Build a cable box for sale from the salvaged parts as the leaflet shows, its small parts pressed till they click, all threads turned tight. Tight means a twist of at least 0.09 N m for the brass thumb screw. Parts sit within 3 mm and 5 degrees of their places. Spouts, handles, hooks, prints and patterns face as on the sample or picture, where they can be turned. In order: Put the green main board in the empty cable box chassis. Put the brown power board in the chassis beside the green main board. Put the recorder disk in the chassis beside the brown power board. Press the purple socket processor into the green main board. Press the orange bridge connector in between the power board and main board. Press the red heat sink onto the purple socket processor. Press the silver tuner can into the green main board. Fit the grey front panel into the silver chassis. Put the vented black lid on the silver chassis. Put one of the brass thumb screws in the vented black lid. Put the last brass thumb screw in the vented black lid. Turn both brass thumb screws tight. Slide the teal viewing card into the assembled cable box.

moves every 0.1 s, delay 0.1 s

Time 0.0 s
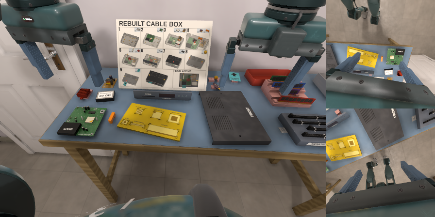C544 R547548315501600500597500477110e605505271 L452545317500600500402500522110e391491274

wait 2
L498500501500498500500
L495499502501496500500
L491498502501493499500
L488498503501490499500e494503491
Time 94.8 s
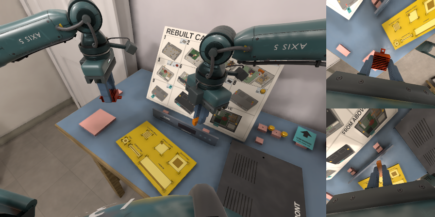C544 R527585325500600500548500412010e589514287 L459576341500600500499500400041e394537306

B499496497
B498491494
B497486491
B496481488
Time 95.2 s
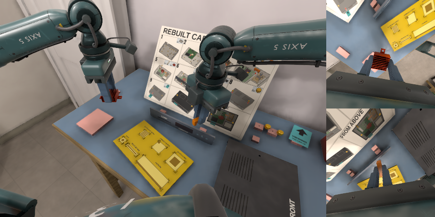C544 R527585325500600500548500412010e589514287 L459576341500600500500500400041e394537306

B495477485
B494474483
B494471481
B493468480
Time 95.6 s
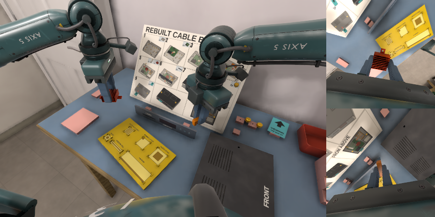C544 R527585325500600500548500412010e589514287 L459576341500600500500500400041e394537306

B492466479
B492464477
B492464476
B492464477
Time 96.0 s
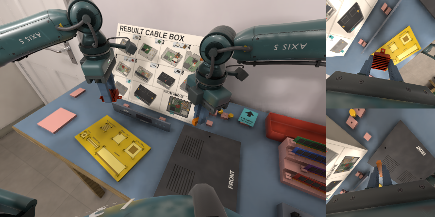C544 R527585325500600500548500412010e589514287 L459576341500600500500500400041e394537306

B492464477
B493466478
B493468479
B493470481
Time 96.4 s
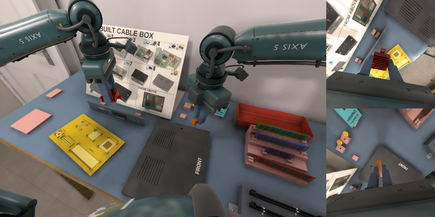C544 R527585325500600500548500412010e589514287 L459576341500600500500500400041e394537306

B494472482
B495476485
B496481487
B497485490
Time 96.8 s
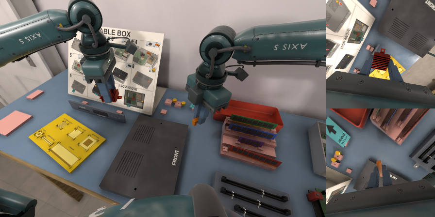C544 R527585325500600500548500412010e589514287 L459576341500600500500500400041e394537306

B497489493
B498493496
hold
B501497498
